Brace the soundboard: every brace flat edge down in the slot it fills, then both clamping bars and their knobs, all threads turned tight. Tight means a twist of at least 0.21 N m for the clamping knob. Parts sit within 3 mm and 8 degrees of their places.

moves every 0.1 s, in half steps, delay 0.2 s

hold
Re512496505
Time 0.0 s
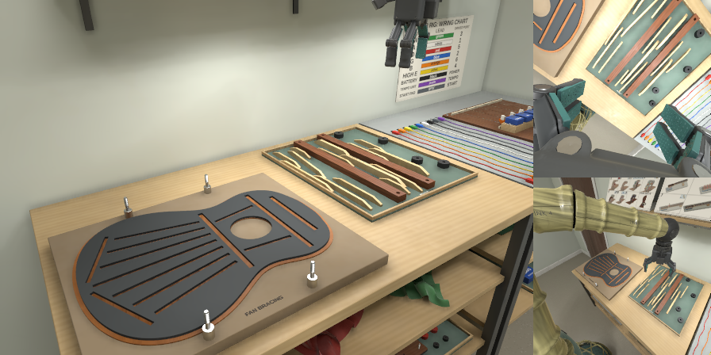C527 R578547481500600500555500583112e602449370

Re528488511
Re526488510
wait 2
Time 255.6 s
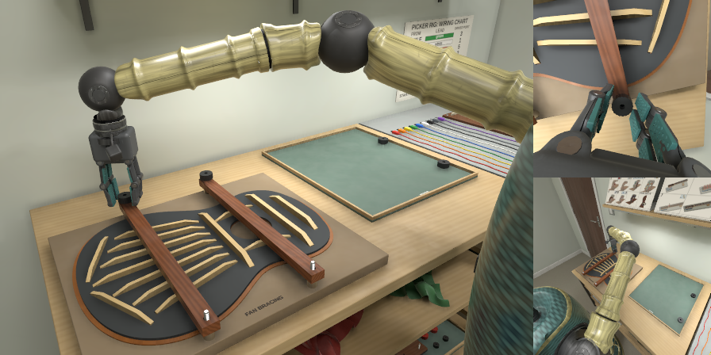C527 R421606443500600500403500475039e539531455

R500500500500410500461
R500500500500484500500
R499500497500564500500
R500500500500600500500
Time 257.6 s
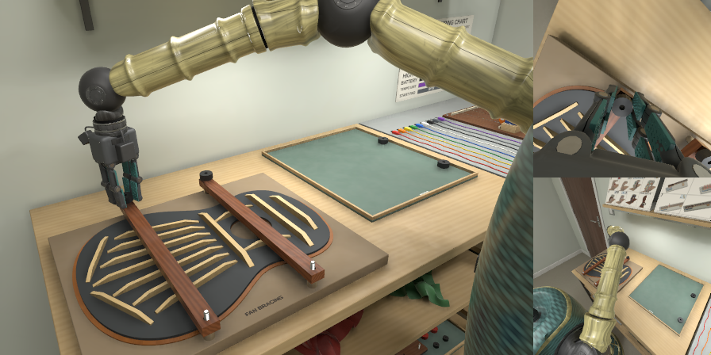C527 R421607443500600500577500564028e536515439

R500500500501608498500e492486468
R500500500503610499500
R502500501503610499500
R500500500501588498500
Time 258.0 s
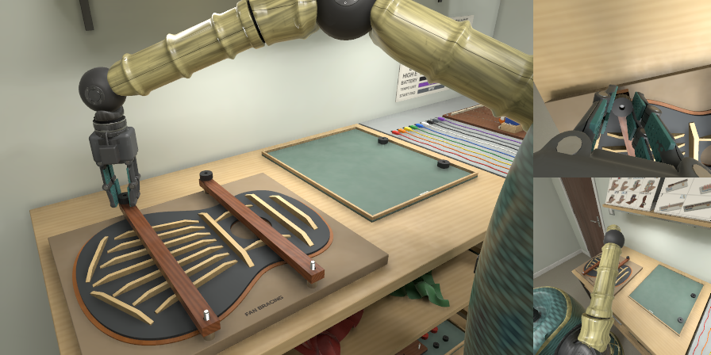C527 R421607443500600500600500497028e535512434

R500500500501544498500
hold
hold
R500500500500454500510e510516544
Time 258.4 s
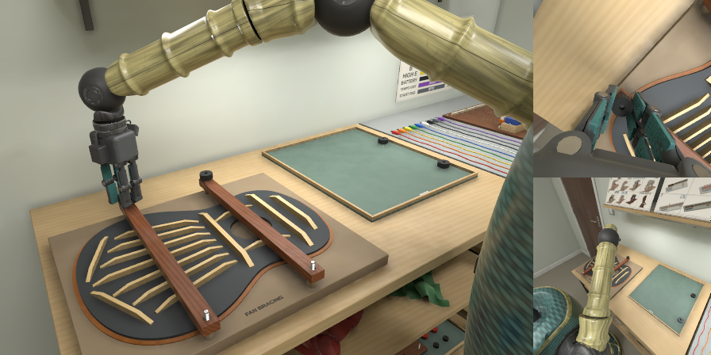C527 R421607442500600500585500448028e534510427

R500500500500408500500
R501500503500390500500e510524549
R501498498500390500500
R501500498498390499500
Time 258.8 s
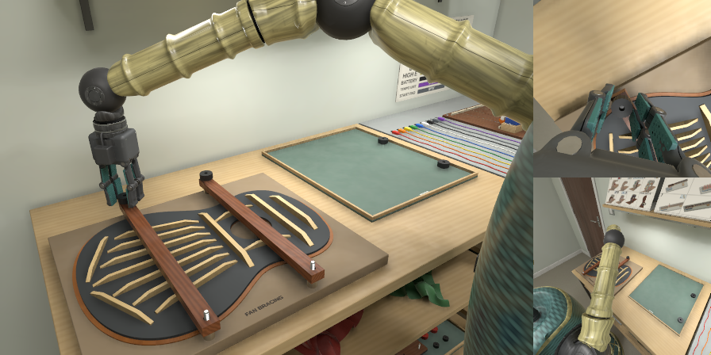C527 R421607443500600500600500501038e536513436

R501500503500390500500
R500500500500390500500e505524530
R499500497501392498500
R500500500500394500500
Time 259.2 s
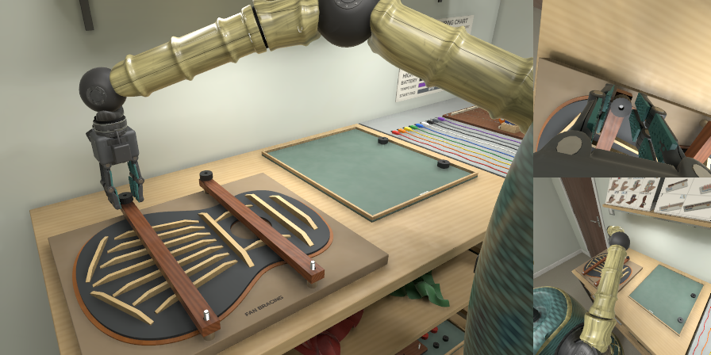C527 R421607443500600500566500575038e537518443

R500500500498394499500e505522525
R500498500498396499500
R500502500500396500500e504524522
R501502498500396500500
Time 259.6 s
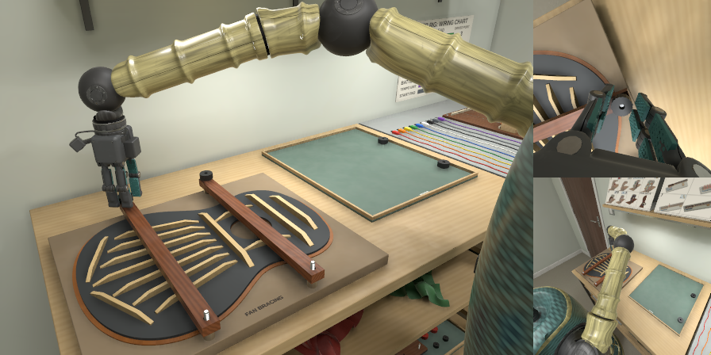C527 R421606443500600500491500600038e538522448

R501500498500396500500
R500498500500396500500e502522517
R500500500500396500500
R500500500500396500500
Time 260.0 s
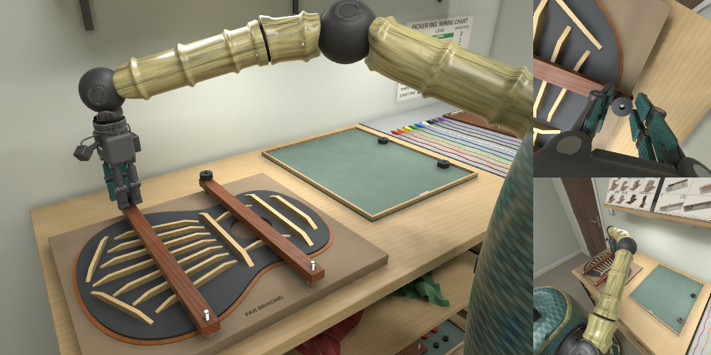C527 R421606443500600500423500563038e539527452

R499500497500396500500e501522514
R501500498500396500500
R501502503498396499500
R500500500500396500500e499520511
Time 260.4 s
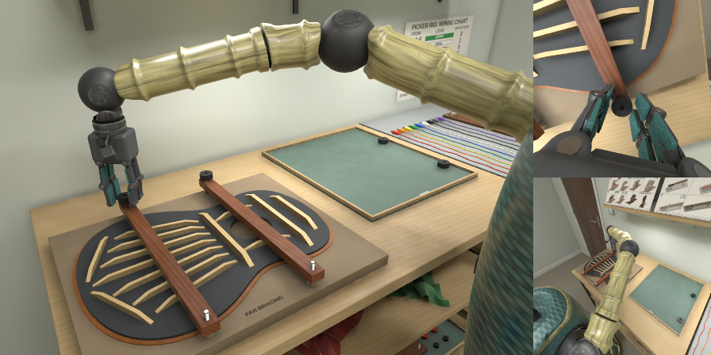C527 R421607443500600500401500489038e539531455

R499498497500396500500
R500500500500430500462
R500500500500510500500
R501500498500578500500
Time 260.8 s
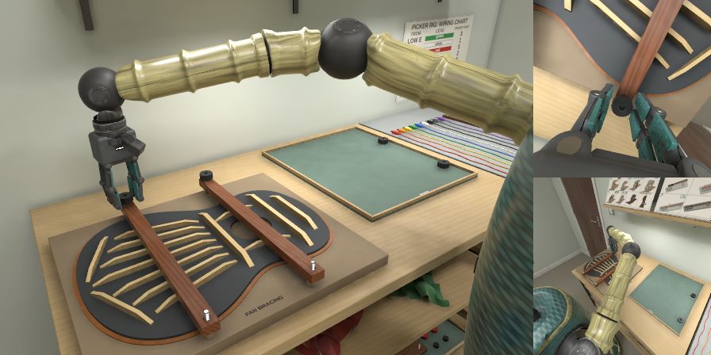C527 R421607443500600500431500428037e539535456

R500498500500602500500
R500498500500606500500
R500498500502606501500e498478487
R500498500503604499500
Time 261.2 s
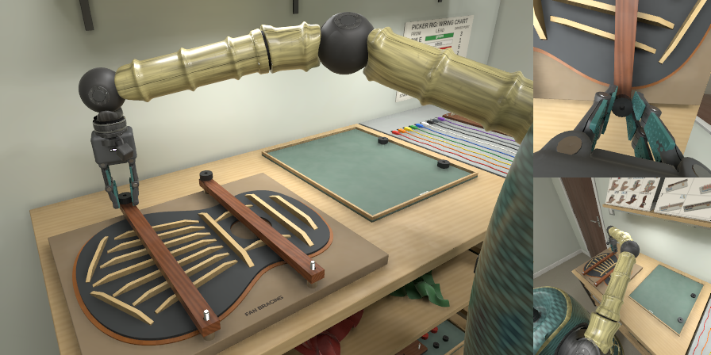C527 R421607443500600499401500487027e539530454

R500498500501604498500
R500498500501604498500e496482482
R500498500503604499500
R500498500501604498500
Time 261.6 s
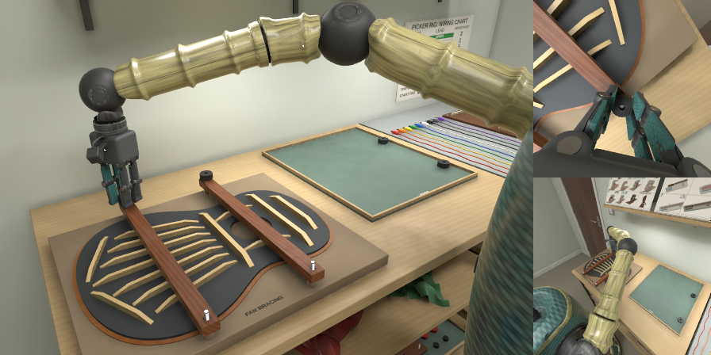C527 R421607443500600500421500562027e539526451

R500498500501604498500e496480478
R500498500501606498500
R500498500501606498500e496482478
R500498500501608498500
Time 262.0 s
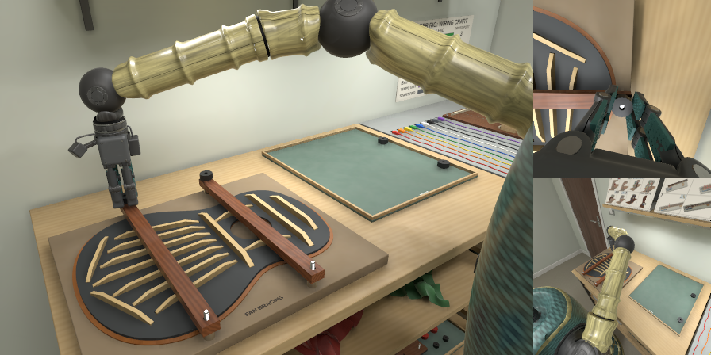C527 R421607443500600500490500599027e538521446

R500498500501610498500
R500498500503610499500e494480472
R500498500503610499500
R502498501501608498500
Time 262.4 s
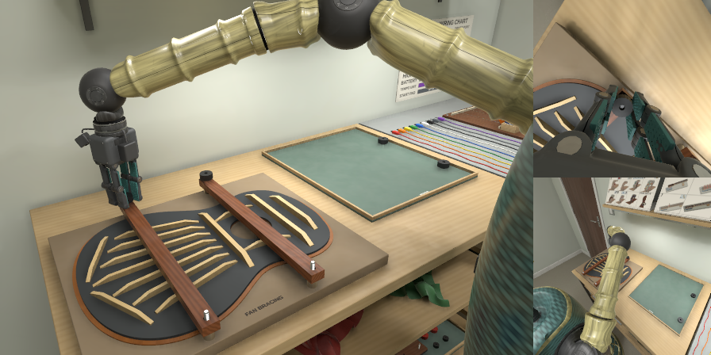C527 R421607443500600500567500575027e537517441

R500498500501608498500
R500498500503610499500e491484466
R500498500503610499500
R500498500501608498500
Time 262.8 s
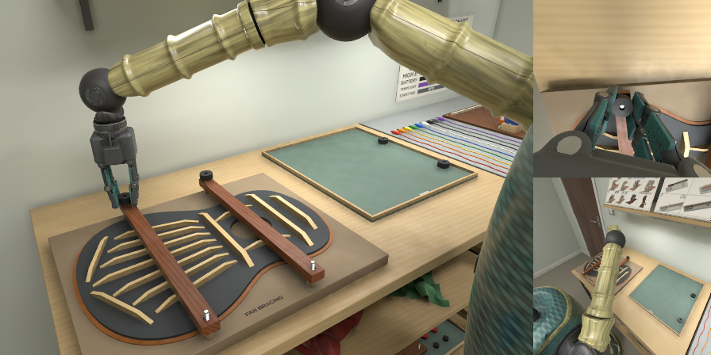C527 R421607443500600500600500501027e535512434

R500498500501576498500
R500498500501532498500
hold
hold
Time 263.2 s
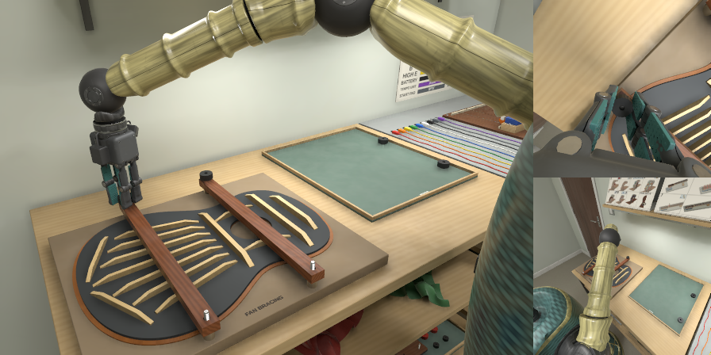C527 R421607442500600500585500448027e534510428

R500498500501452498511e511518540
R500498500501406498500
R501498503500390500500
R501498498500390500500e508520536
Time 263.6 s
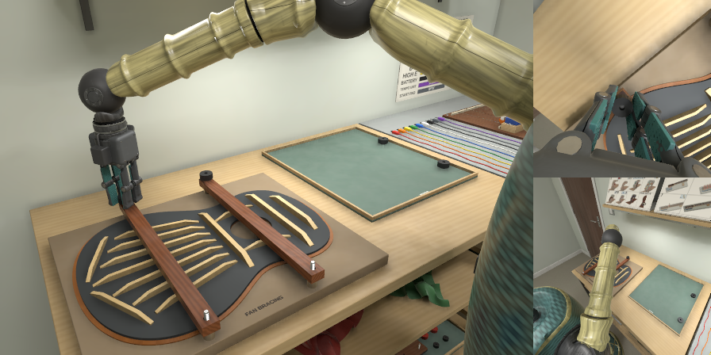C527 R421607443500600500598500480038e535513434

R500502496498390499500
R501502503498390499500
R500500500500392500500e505522530
R501498498500392500500
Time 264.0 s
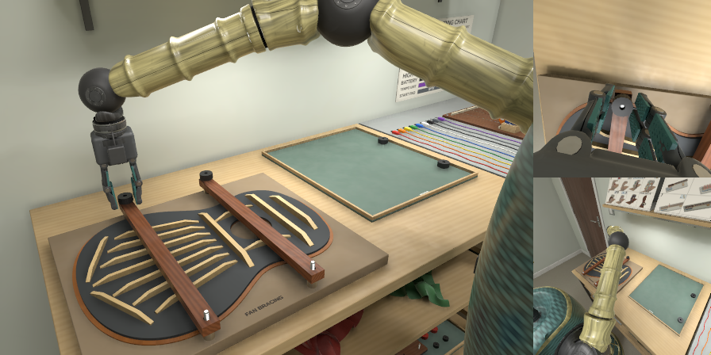C527 R421607443500600500580500560038e537517441

R500500500500392500500
R500502500500394500500e504522522
R501500498500396500500
R500500500500396500500e504524522
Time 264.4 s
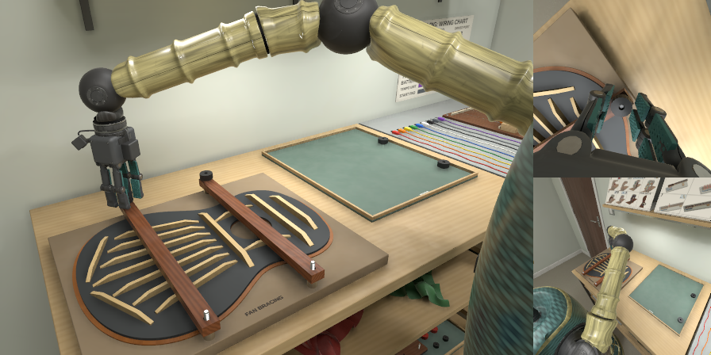C527 R421607443500600500511500599038e538521447

R500500500500396500500
R500500500500396500500
R500500500500396500500e502524517
R501498498500396500500
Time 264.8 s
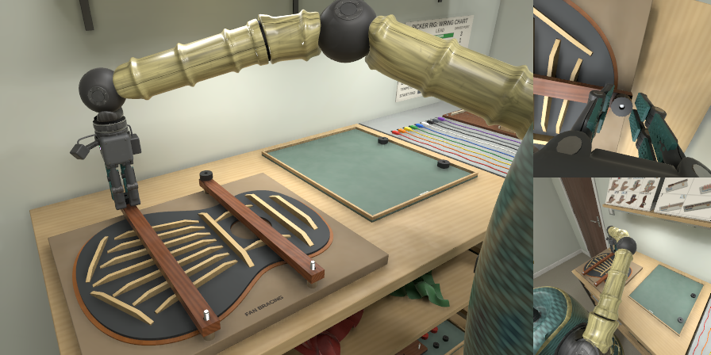C527 R421607443500600500437500577038e539526451

R501500498500396500500
R498500499500396500500e500522513
R500500500501396498500
R502502501500396500500e500520513
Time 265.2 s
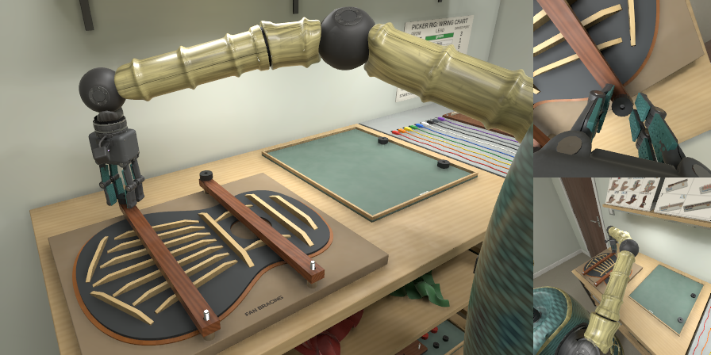C527 R421607442500600500400500509038e539530454

R500500500500436500462
R500498500500520500500
R499500497500582500500e498486490
R500500500500602500500
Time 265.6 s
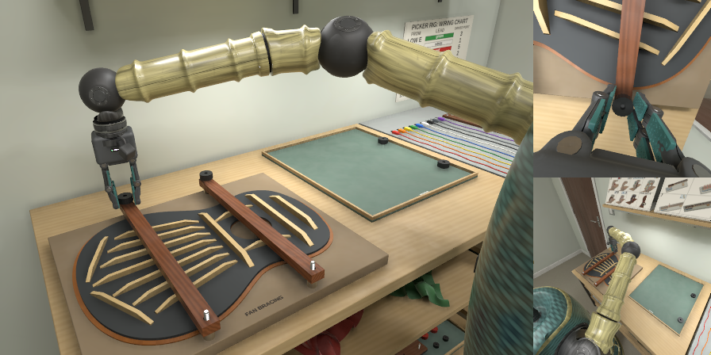C527 R421607443500600500404500472028e539532455

R500500500500604500500e499482488
R500500500500604500500
R500500500500604500500e498482487
R500500500502604501500
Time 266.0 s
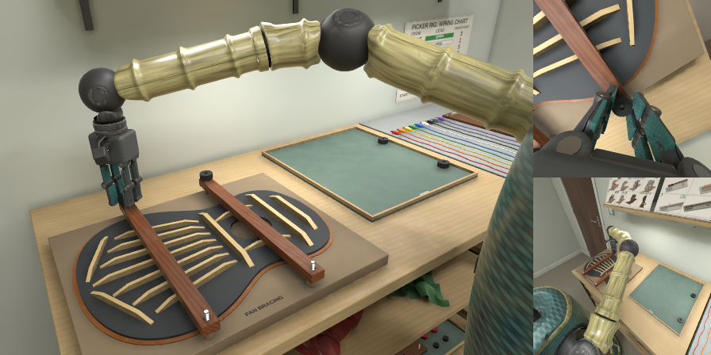C527 R421607443500600500412500548027e539528453

R500500500503604499500e498480483
R500500500503602499500
R500500500500602500500
R500500500500606500500e497480480
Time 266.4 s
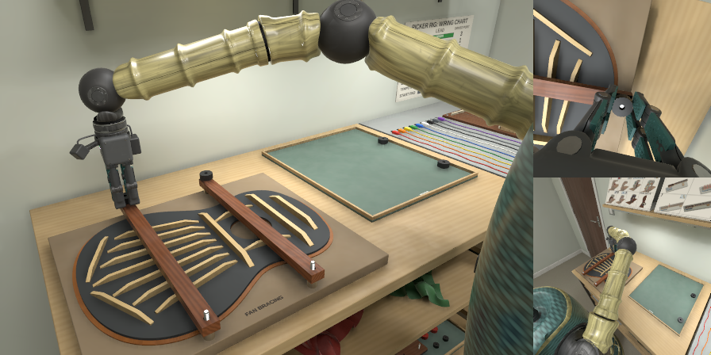C527 R421607443500600500463500593027e538525450

R500500500502608501500
R500500500503608499500e494482477
R500500500503608499500
R500500500502608501500
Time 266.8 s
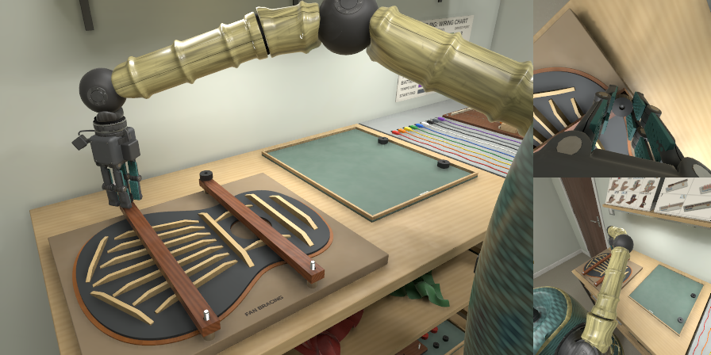C527 R421607443500600500542500591027e538520446

R500500500502608501500
R500500500501608498500e493484471
R500500500501606498500
R499500502501584498500
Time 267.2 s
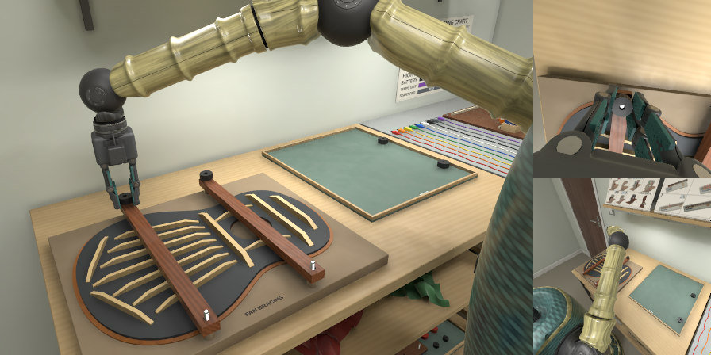C527 R421607442500600500598500521027e536515439

R499500502503556499500
R499500502503530499500
hold
hold
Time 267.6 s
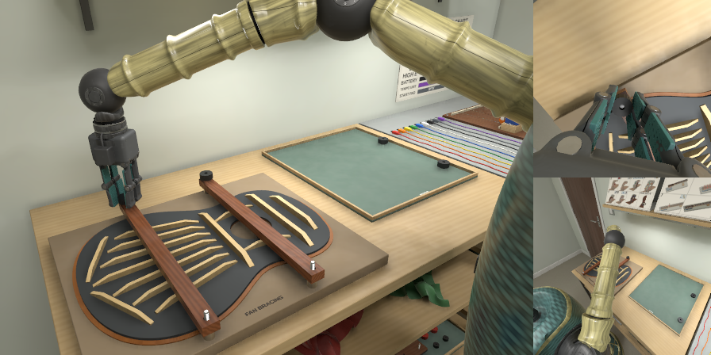C527 R421607442500600500597500477027e535513434

R500500500500502500517
hold
hold
R500498500
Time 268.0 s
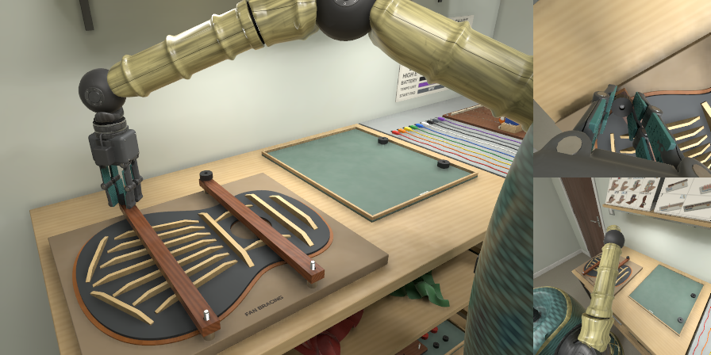C527 R421607443500600500597500476044e535513434

hold
hold
R500476500
R505454503500500500503e512480504
R526454516500492500503e528466520
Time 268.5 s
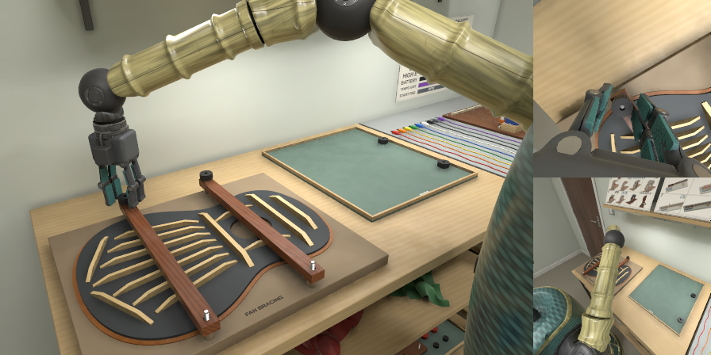C527 R421605443500600500597500476044e535512434

R549468531500482500500e543456534
R569482546500474500500e559452552
R581488552500468500500e567452561
R587494558498464499500e573458564
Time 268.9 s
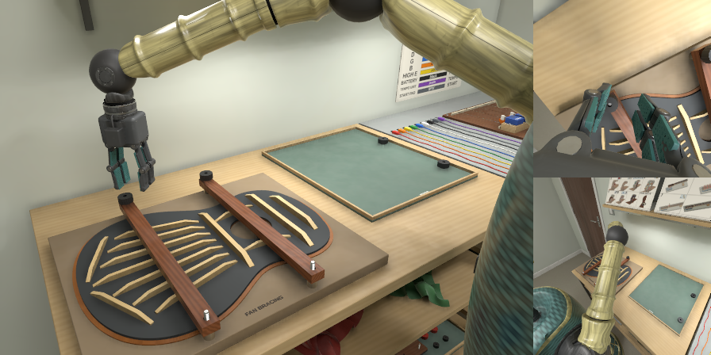C527 R428598447500600500599500484047e541505438

R589496559499464497500e573466564
R589498559499464497500e575472563
R587498558500464500500e576476561
R588500556500464500500e577482559
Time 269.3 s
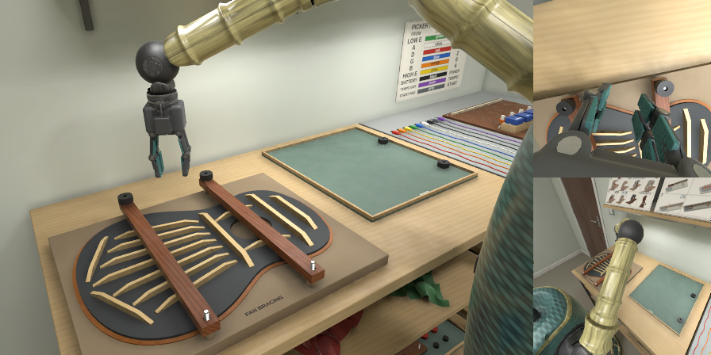C527 R450597462500600500599500515047e561494455

R588498556499464497500e578486557
R589500559499464497500e579490556
R588500560501466498500e580494554
R587498558501466498500e584498551
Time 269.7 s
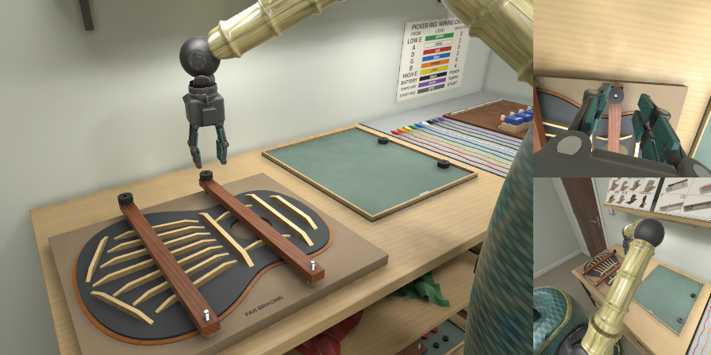C527 R469597474499600500591500542047e579490468

R588498556499464497500e585500550
R588500556499464497500e585502545
R587500558500464500500e586506543
R587500558500466500500e589510541
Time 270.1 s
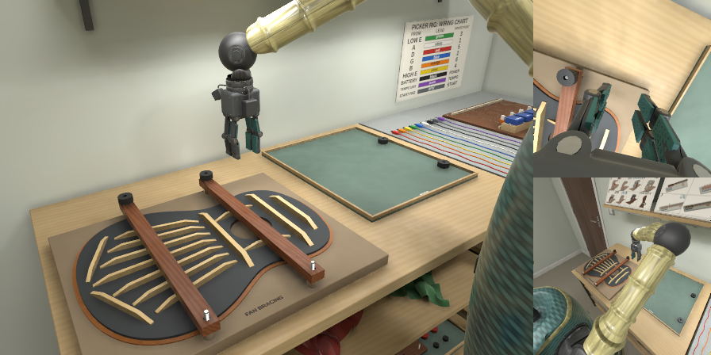C527 R489597487500600500576500565047e599490479

R589498559501466498500e588512538
R587500558499464497500e588516535
R587500558499464497500e589518534
R587500558501466498500e589520529
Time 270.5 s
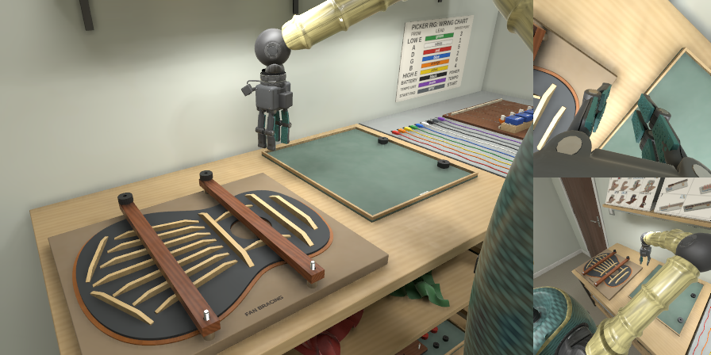C527 R508597500499600500556500583047e619493488

R588500556500466500500e589522525
R587498558500464500500e589524520
R587498558501464498500e588528517
R587500558501464498500e585530516
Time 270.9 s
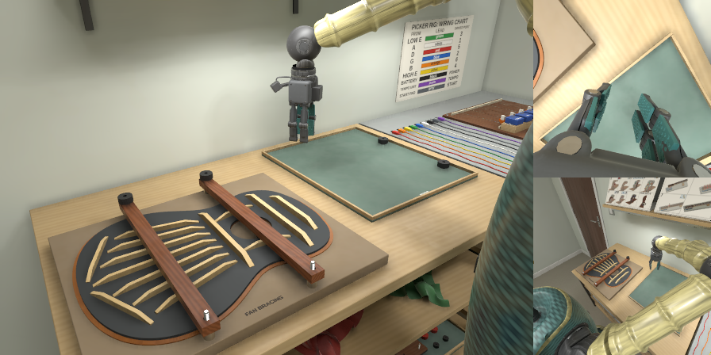C527 R528597513499600500531500595047e640498493

R587500558501464498500e584530513
R588498556501466498500e581530509
R586500555499466497500e580534507
R585500557498464499500e578536503
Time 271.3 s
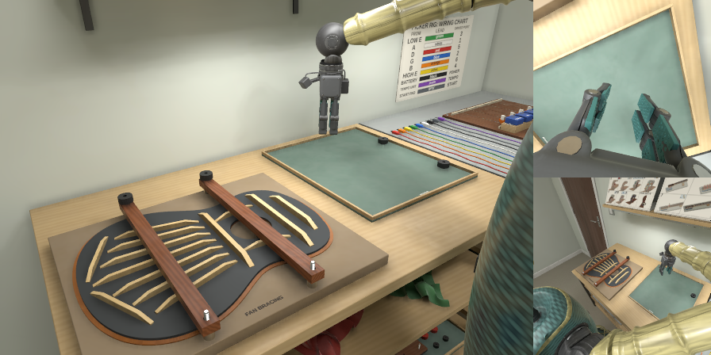C527 R547597526499600500504500600047e659505496

R587500558500464500500e577536500
R587498558501464498500e574536497
R585500557501466498500e568536495
R585506557501466498500e566538495
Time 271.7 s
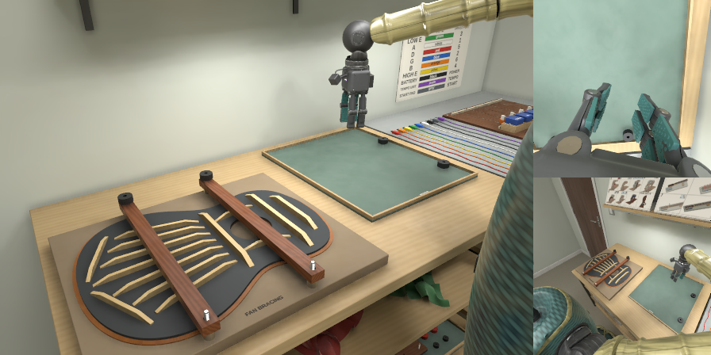C527 R567597539499600500476500597047e677513497

R586512555501464498500e562540494
R579524551501468498500e552542496
R569536546501474498500
R545542531500484500500
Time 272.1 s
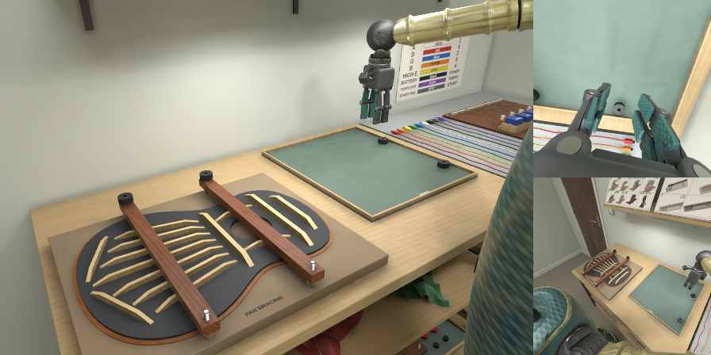C527 R586600551500600500452500588047e691523495

R525540518
R510528507
R500514500
hold
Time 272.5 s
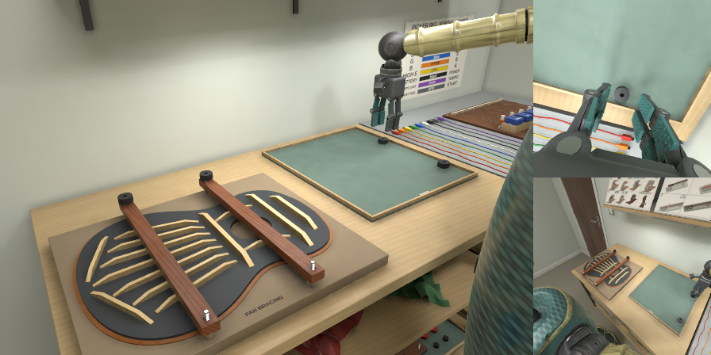C527 R593609556500600499446500584047e694527496

R499500497
hold
hold
hold
hold
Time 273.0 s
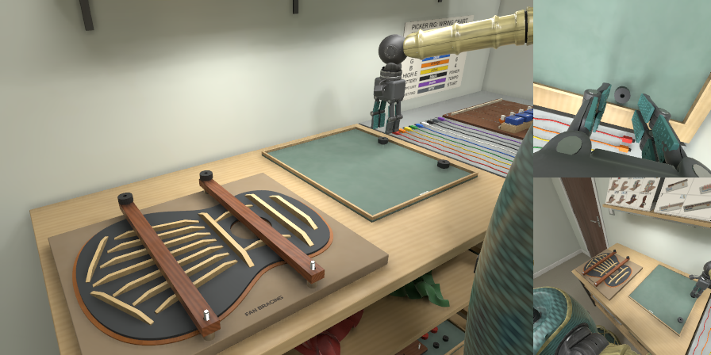C527 R593609556500600500446500584047e694528496

R498498499
R496498498
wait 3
R501520498
R501542498
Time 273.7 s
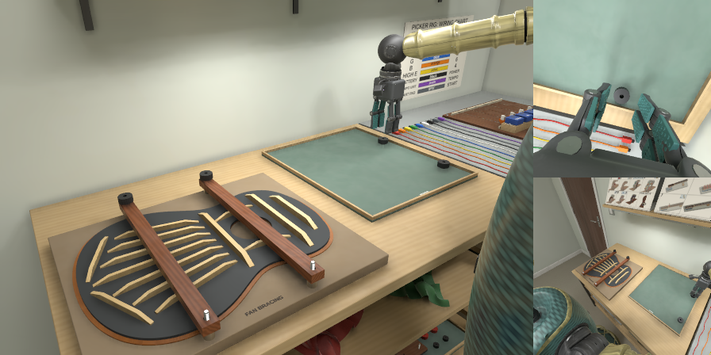C527 R592609556500600500446500584047e694527496

R500544500
R498534499e496514507
R499522497
R501516498
